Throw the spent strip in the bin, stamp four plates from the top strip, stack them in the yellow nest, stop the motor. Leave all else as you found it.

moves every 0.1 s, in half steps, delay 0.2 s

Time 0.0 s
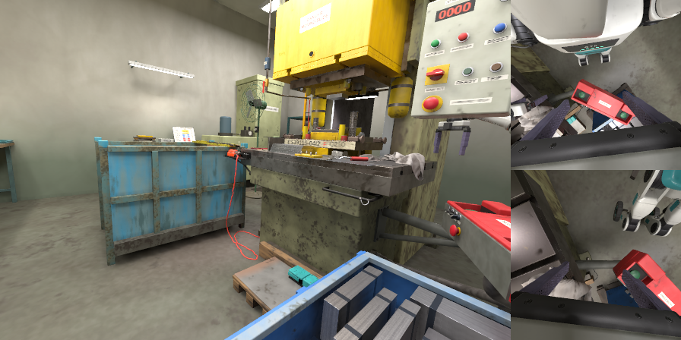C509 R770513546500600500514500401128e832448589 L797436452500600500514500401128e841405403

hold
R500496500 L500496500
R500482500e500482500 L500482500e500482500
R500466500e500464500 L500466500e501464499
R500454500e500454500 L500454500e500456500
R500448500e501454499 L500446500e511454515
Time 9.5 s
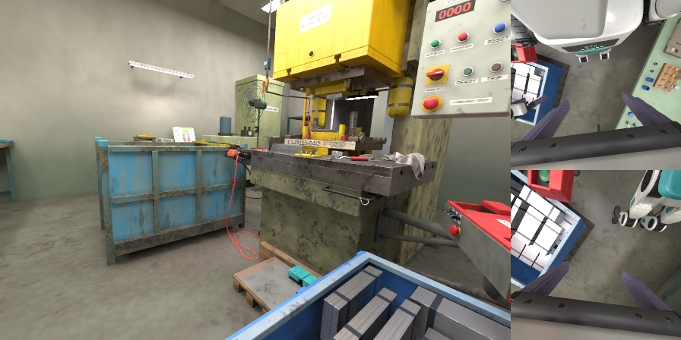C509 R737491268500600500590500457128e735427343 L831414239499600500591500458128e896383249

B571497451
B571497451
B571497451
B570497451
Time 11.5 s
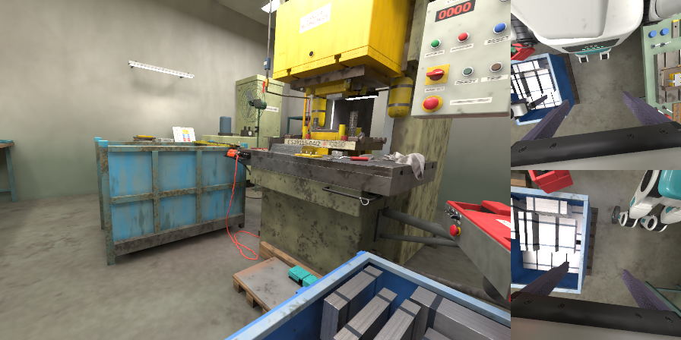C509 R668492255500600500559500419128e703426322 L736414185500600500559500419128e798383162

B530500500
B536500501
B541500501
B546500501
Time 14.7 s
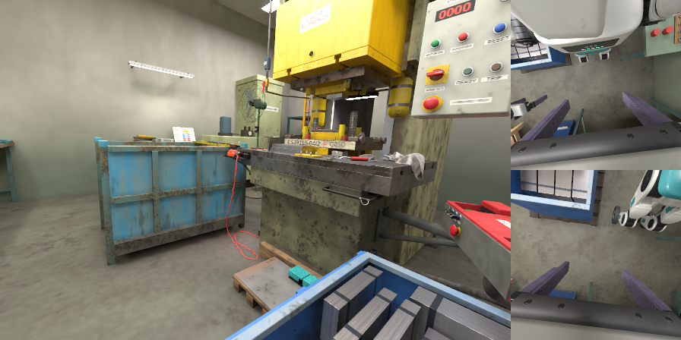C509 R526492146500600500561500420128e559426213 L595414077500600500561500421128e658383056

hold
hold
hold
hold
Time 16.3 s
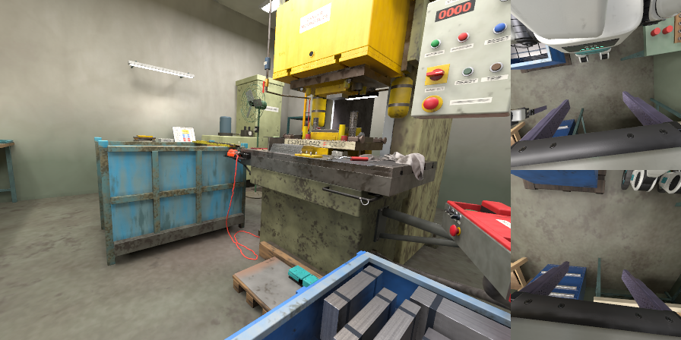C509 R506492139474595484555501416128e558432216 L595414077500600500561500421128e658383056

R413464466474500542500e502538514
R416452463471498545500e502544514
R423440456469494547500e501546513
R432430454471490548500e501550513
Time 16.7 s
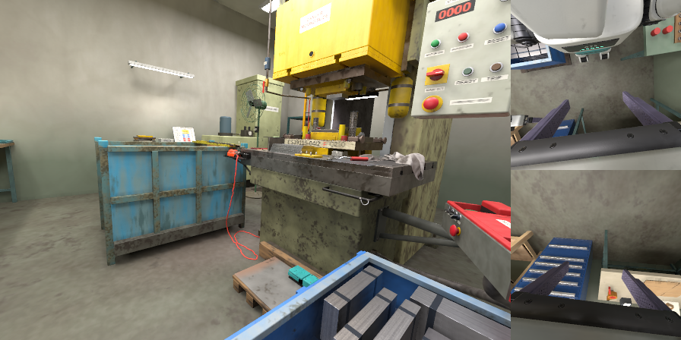C509 R487486133449580469553501415128e559438219 L595414077500600500561500421128e658383056

R444422453470488551500e500554508
R459414451473484554500e498550504
R474406450479480557500e498550504
R490402453486478559500
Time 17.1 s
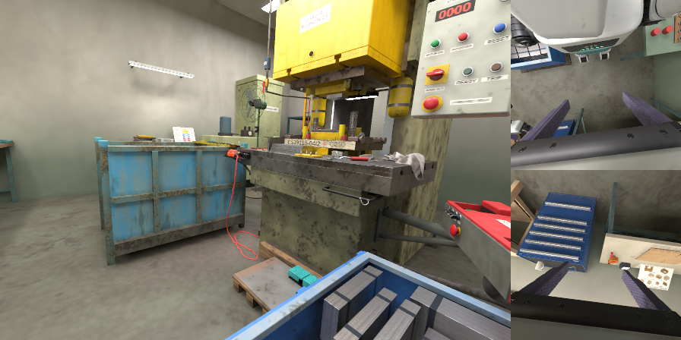C509 R472472123429550450558503419128e559447221 L595414077500600500561500421128e658383056

R504402456493476560500e494544500
R518404460499476565500e495552494
R531408459505476568500e493544493
R542420457510478569500e492534491
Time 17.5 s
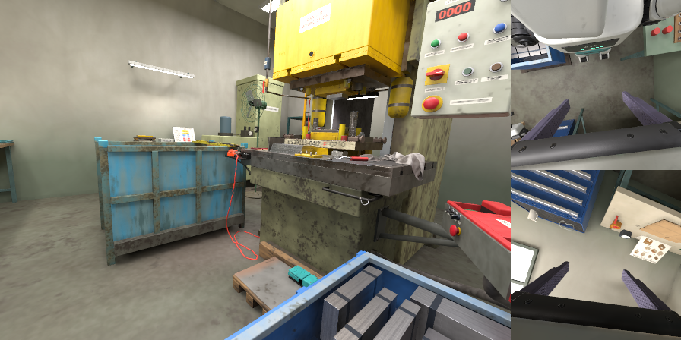C509 R469452113425511434566522428128e558455221 L595414077500600500561500421128e658383056

R555430453515478567500
R567448448519476566500
R574468447522476566500
R578486446525476566500
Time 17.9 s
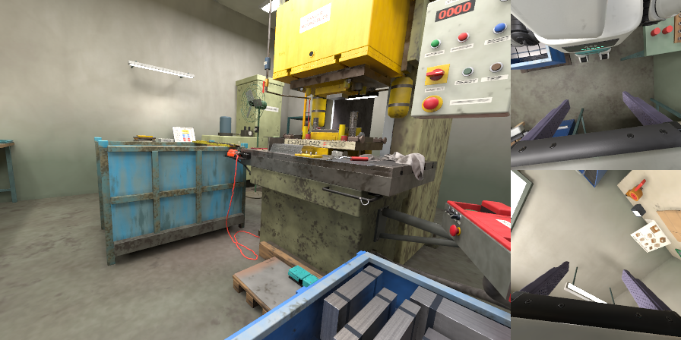C509 R478434104440482422557559443128e557462219 L595414077500600500561500421128e658383056

R579504445529478565500e487522482
R577522445532478565500e483528475
R574542444536480564500e482522474
R562556450538482560500e482518474
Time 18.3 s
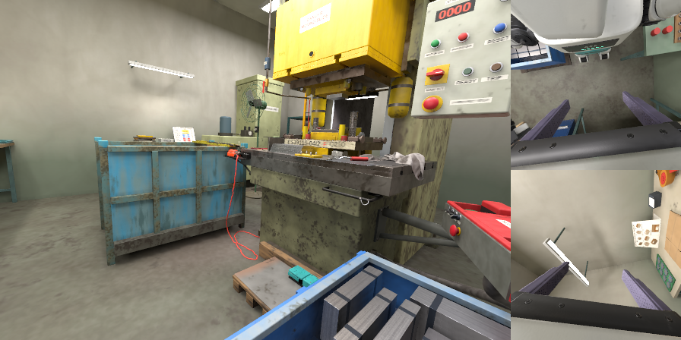C509 R495430092466475409528589465128e554467216 L595414077500600500561500421128e658383056

R552564456539484559500e482514474
R539572462541486557500e482510474
R526578472541488555500e482504474
R513578478541492552500e483504475
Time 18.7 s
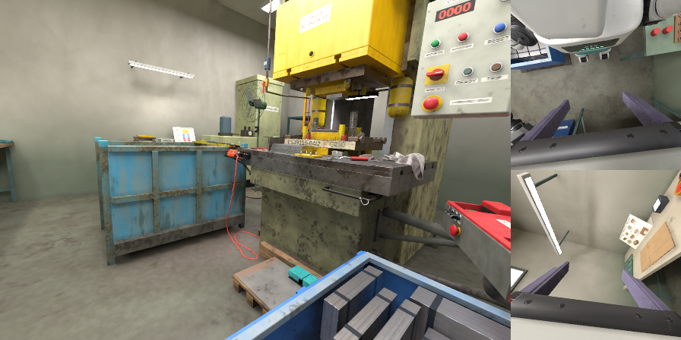C509 R509441081488492401485599494128e550471211 L595414077500600500561500421128e658383056

R499576484541494549500
R488572489540496545500
R478566496539500543500
R467558502537502542500
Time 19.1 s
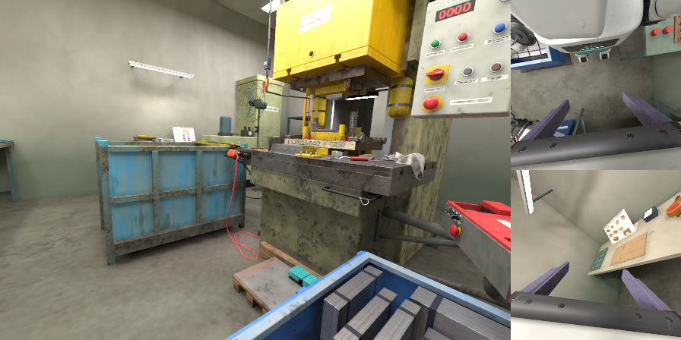C509 R512458076493520402448583520128e547472205 L595414077500600500561500421128e658383056

R461550508535504539500
R458542511533506537500
R457532515531506534500
R458522516528506528500
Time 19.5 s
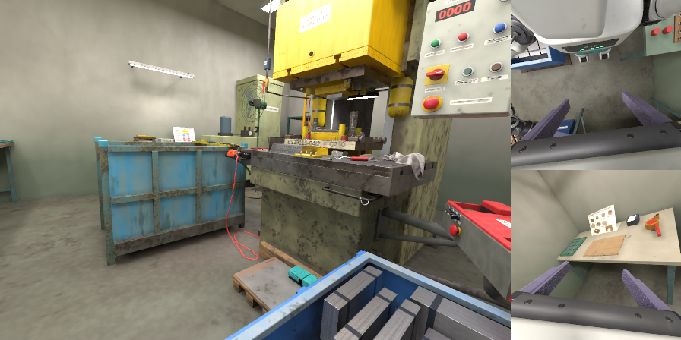C509 R506471076483542411426554540128e543471200 L595414077500600500561500421128e658383056

R458516516526508525500
R461510516523508525500
R464506516520508522500
R468502515516508518500
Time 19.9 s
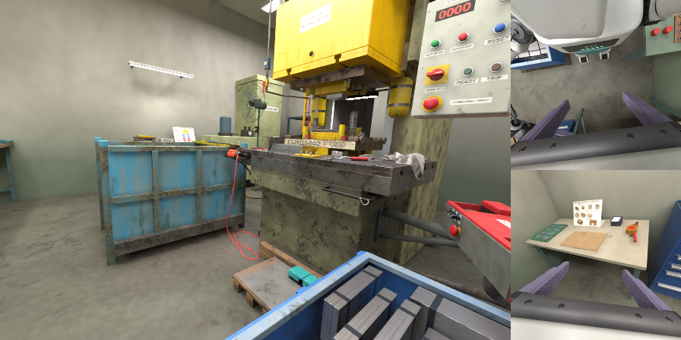C509 R496476079467555423419525553128e541469196 L595414077500600500561500421128e658383056

R474500513513506515500
R480498510511506512500
R484496509507504510500
R491498505504502507500
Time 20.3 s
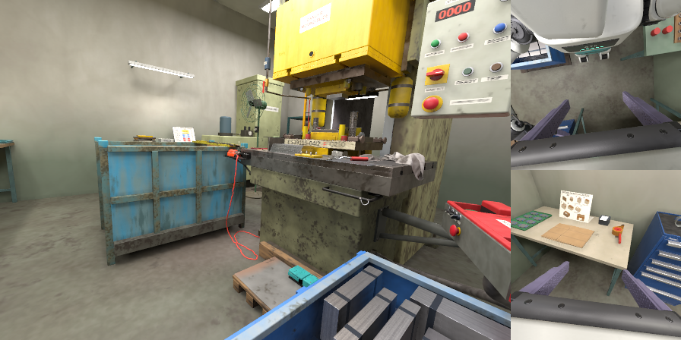C509 R489477082455559433419506559128e539468194 L595414077500600500561500421128e658383056

R494500503
hold
hold
hold
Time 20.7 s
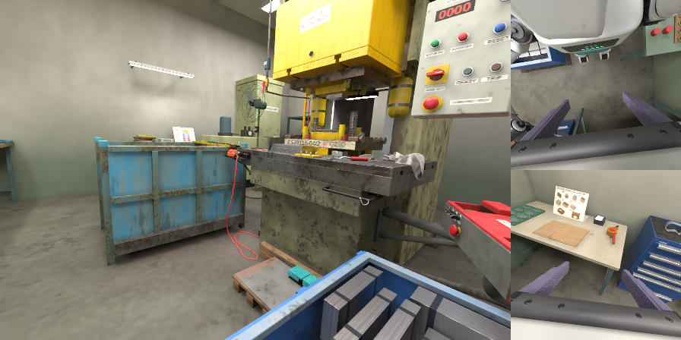C509 R487477084451558436421500561128e539468193 L595414077500600500561500421128e658383056

hold
L497502503503502500500
L490506507507502502500
L484510512512504505500
L476512519519506507500
L472512525524508508500
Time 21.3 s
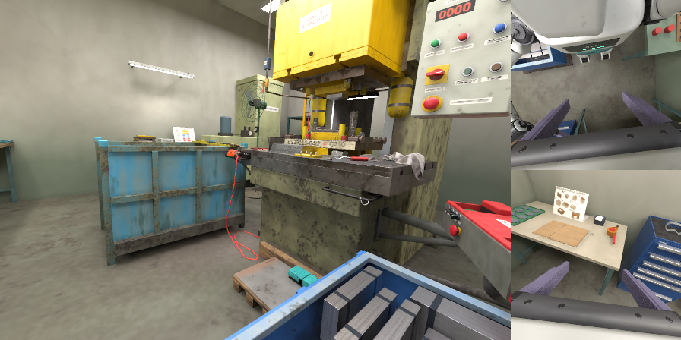C509 R487477084451558435421500561128e539468193 L594415077499600503560503420128e657383055

L469512531528508510500
L464508538535506512500
L462504542542506514500
L461496546546506515500
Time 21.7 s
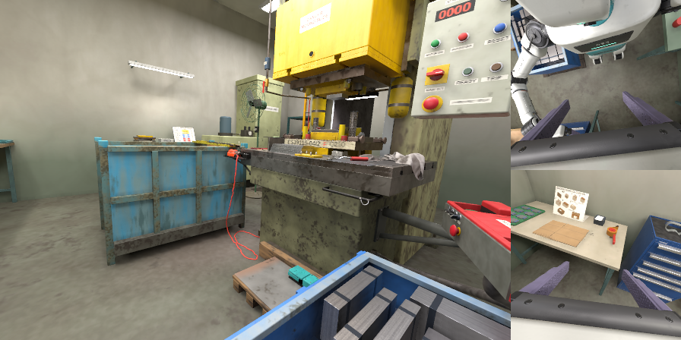C509 R487477084451558435421500561128e539468193 L588417083494598520555520419128e656385048

L459486547552502516500
L459474547556498517500
L460460542560496516500
L460444533563492516500
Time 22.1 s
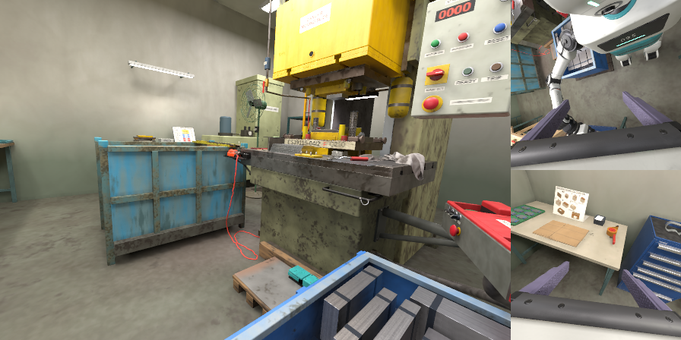C509 R487477084451558436421500561128e539468193 L580417093485585551549551429128e655390036

L458432519567486515500
L457422501570482512500
L457416476570476509500
L456416451570472507500
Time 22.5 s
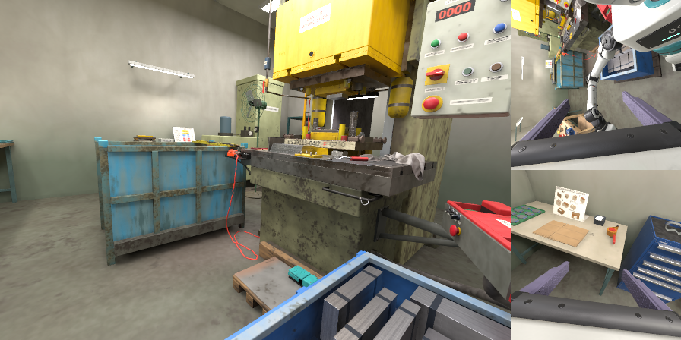C509 R487477084451558435421500561128e539468193 L571405100473550582544582464128e655399021

L456420427571468504500
L454430401569464499500
L456444379567460496500
L459466359566456492500
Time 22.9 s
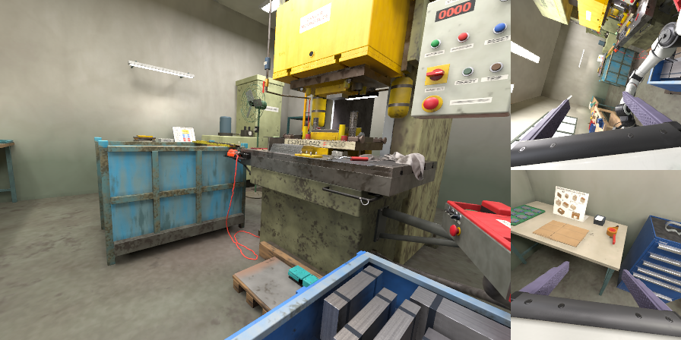C509 R487477084451558435421500561128e539468193 L561387090453502588541589520128e659413007

L464490344562456488500
L471514336558454483500
L476538336554454479500
L480562346550454474500
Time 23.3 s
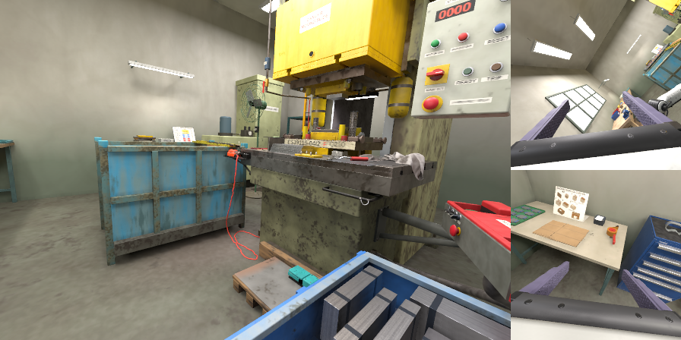C509 R487477084451558435420500561128e539468193 L552380061427468561531564570128e667430000

L482584360543456470500e540536488
L487604377537458464500e536526492
L497618389532458461500e534512496
L510626400528460459500e536506498
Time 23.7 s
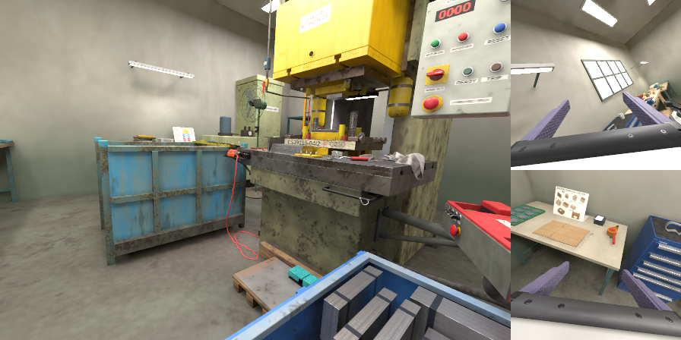C509 R487477084451558435420500561128e539468193 L548392027407469519510528595128e677441000

L523628412526464458500e531508499
L534628424525466459500
L543624437521470460500
L548616449518472463500
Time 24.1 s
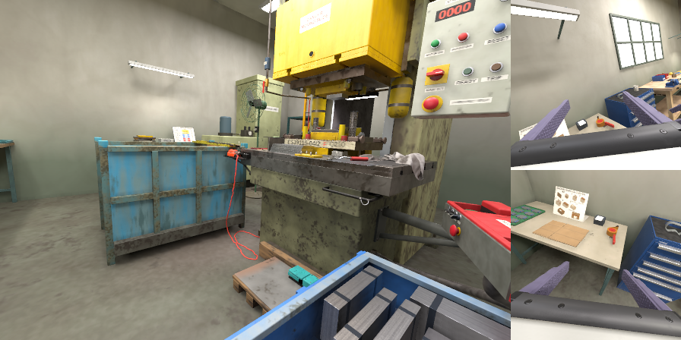C509 R487477084451558435421500561128e539468193 L550419005401497487487506599128e685444000

L552606459516476464500
L551594467514480468500
L550580474511482471500
L546568483510484475500
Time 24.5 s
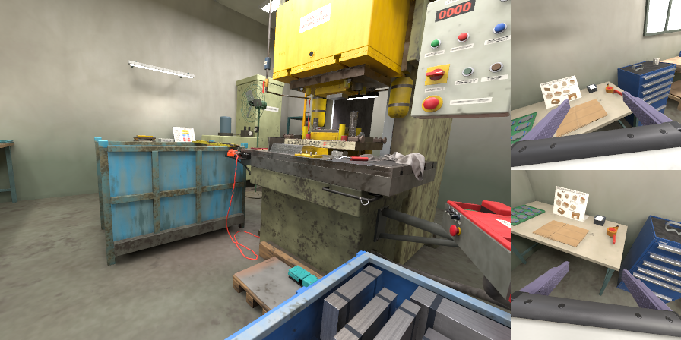C509 R487477084451558435421500561128e539468193 L560445000409527468467499594128e690445000

L540554488507488481500
L530540492505492485500
L519526494503494489500
L510514496
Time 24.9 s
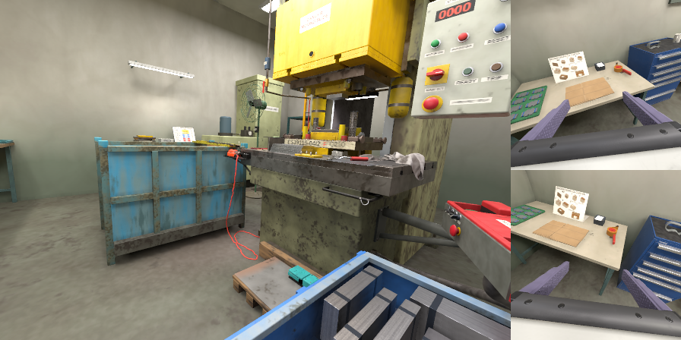C509 R487477084451558435421500561128e539468193 L571460000420545461456499590128e694446000

L503504500
hold
hold
R500502500500500500460 L500500500500500500460
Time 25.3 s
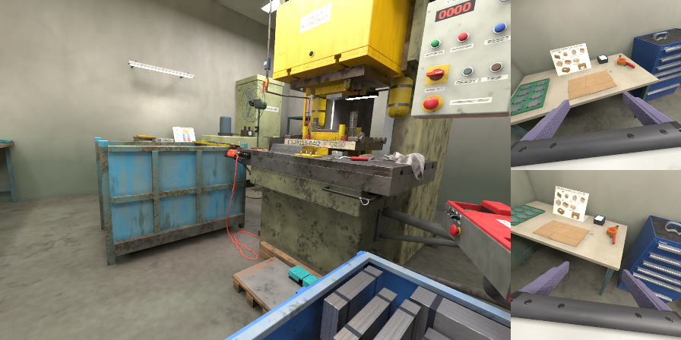C509 R487477084451558436421500561128e539468193 L573464000423550460454500589128e695446000

R500500500500500500460 L500500500500500500460
R501500501500500500460 L500500500500500500460
L500500500500500500460
R500500500500500500460 L500500500500500500460
R500500500501500499460 L500500500500500500460
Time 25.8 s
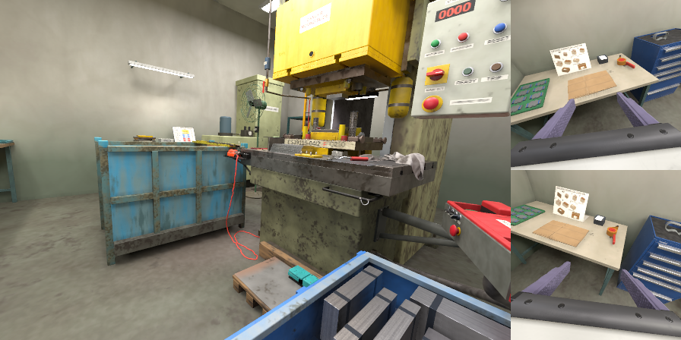C509 R487477084451558436421500561111e539468193 L573464000423550460454500589090e694446000

R500500500501500499460 L500500500500500500460
R500500500500500500460 L500500500500500500460
R499500499499500501460 L500500500500500500460
R500500500500500500460 L500500500500500500460
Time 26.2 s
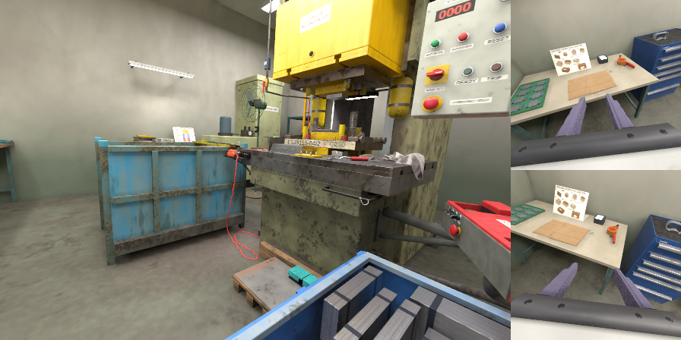C509 R487477084451559436421500561085e539468193 L573464000423550460454500589048e694446000

R500500500500500500460 L500500500500500500460
R500500500500500500460
R500500500500500500460 L500500500500500500471
R500500500500500500477
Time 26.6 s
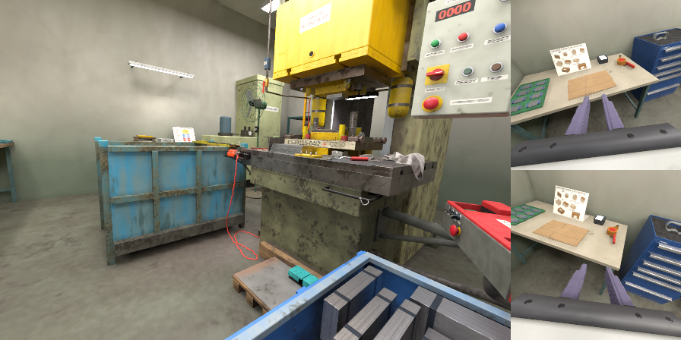C509 R487477083451559436421500561033e539468193 L573464000423550460454500589019e694446000

hold
hold
hold
hold
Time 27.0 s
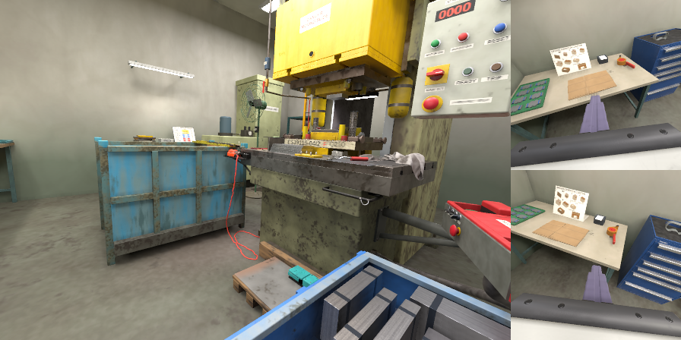C509 R487477084451559436421500561000e539468193 L573464000423550460454500589000e694446000

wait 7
B504500497
B509500492
B515500486
B520500482
B526499478
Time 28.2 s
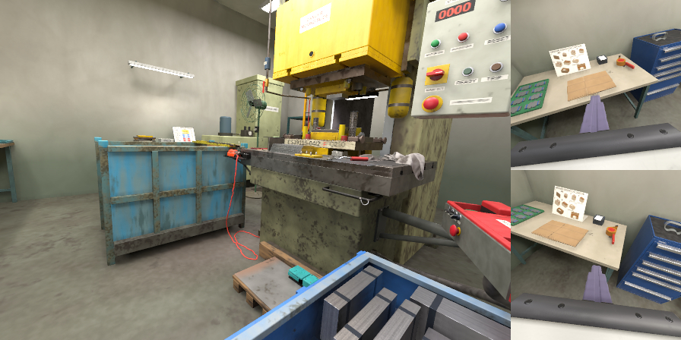C509 R486477084450559436421500562000e538468193 L571463000423550461455500589000e692446000

R499500501 L497500500 B531499473
B536499469
B540499465
B545498461
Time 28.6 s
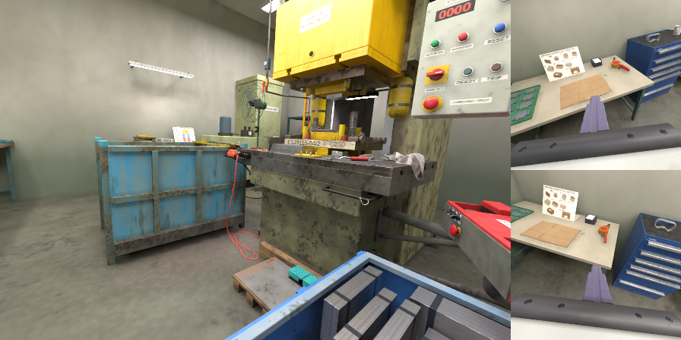C509 R475477090446559440425500567000e535468195 L553464000420550466461500592000e674446000

R499502501 B549498457
B553498454
B557498450
L499500501 B560497447
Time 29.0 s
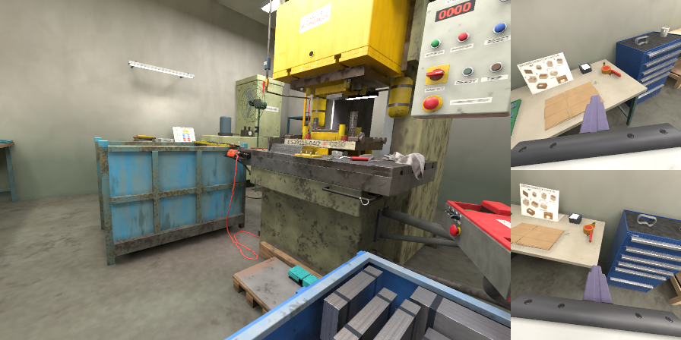C509 R456477101439559446434500575000e528468198 L522463000417550475472500596000e641446000

R499502501500502500500 B563497445
B566496443
B568496440
B570496439
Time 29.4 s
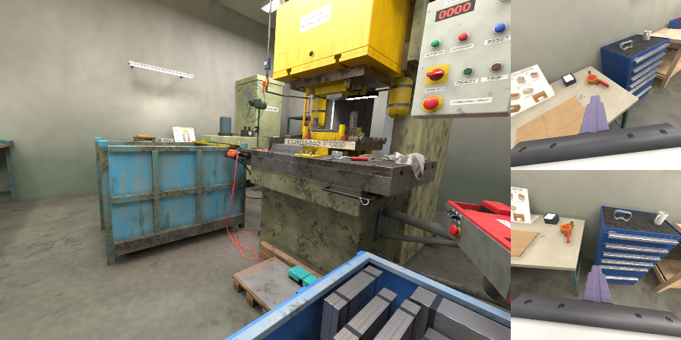C509 R433477118431559457447500585000e520468203 L481464000414550489487500599000e595446000

B571496437
B573496436
B574496436
B574495436
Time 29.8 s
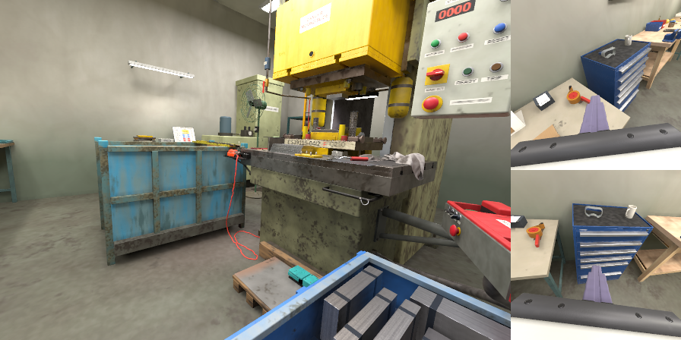C509 R410477144424559471464500593000e511468211 L435464017414550505506500600000e540446000

B574495435
B573496436
B572496437
B571496438
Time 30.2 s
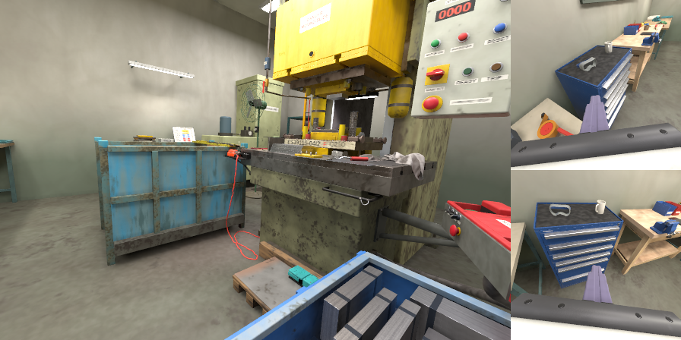C509 R392477175420559486483500599000e504468220 L391464046416550522525500597000e482446000

B570496439
B567496441
B565496443
B562497445
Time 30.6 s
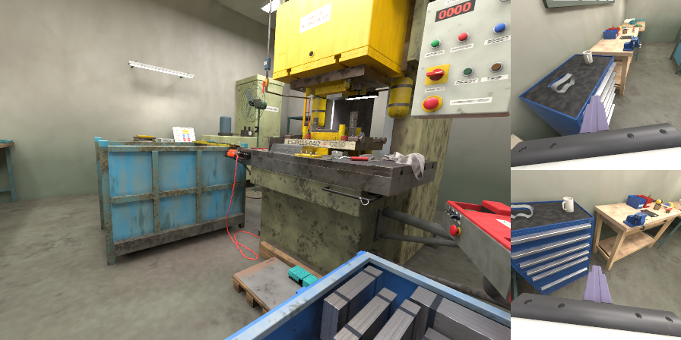C509 R380477207419559501502500600000e499468231 L354464081422550537543500590000e429446000

B559498448
B555498452
B552498455
B548498458
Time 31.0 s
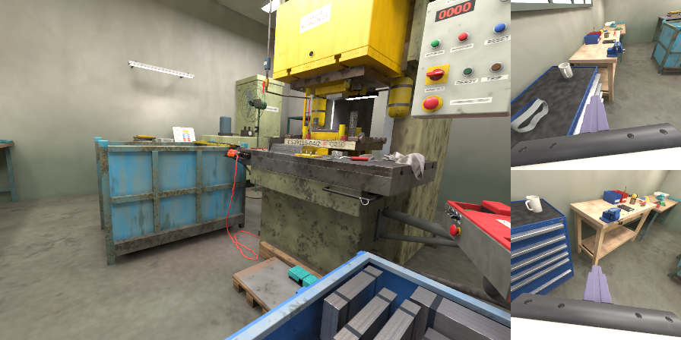C509 R375477238420559515519500598000e496468241 L329464117429550550558500582000e386446011

R500500500 B543498462
L501500499 B539499466
R500498497 B534499470
L500500497 B529499475
